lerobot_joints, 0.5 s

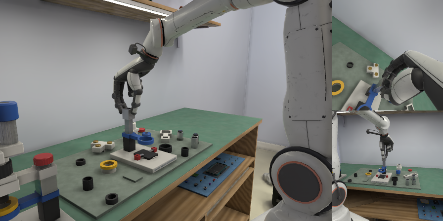R joints -4 3 101 1 47 -33, 643 95 187, 0 0 -100, 95 30 0, 28, tips 21 43 176, 34 91 178, 9 92 178, -14 61 79, -31 60 72. Torso joints 328. Base. Camera -117 462 359, 80 -56 -21, -57 -82 1
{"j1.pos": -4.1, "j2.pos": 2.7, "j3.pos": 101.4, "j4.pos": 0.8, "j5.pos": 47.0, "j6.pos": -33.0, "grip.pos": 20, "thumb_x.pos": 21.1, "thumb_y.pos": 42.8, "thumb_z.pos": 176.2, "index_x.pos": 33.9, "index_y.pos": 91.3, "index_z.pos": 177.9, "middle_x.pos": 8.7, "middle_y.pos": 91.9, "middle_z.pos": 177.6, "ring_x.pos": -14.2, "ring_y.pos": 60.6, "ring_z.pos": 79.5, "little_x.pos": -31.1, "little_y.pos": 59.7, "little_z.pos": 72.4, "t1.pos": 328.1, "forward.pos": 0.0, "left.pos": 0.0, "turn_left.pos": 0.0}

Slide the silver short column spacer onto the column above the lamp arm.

{"j1.pos": -4.2, "j2.pos": 4.1, "j3.pos": 105.8, "j4.pos": 4.3, "j5.pos": 40.3, "j6.pos": -33.3, "grip.pos": 9, "thumb_x.pos": 23.4, "thumb_y.pos": 65.9, "thumb_z.pos": 169.3, "index_x.pos": 31.6, "index_y.pos": 79.8, "index_z.pos": 174.9, "middle_x.pos": 8.1, "middle_y.pos": 81.0, "middle_z.pos": 173.5, "ring_x.pos": -14.4, "ring_y.pos": 61.0, "ring_z.pos": 79.0, "little_x.pos": -30.5, "little_y.pos": 59.7, "little_z.pos": 72.4, "t1.pos": 328.2, "forward.pos": 0.0, "left.pos": 0.0, "turn_left.pos": 0.0}
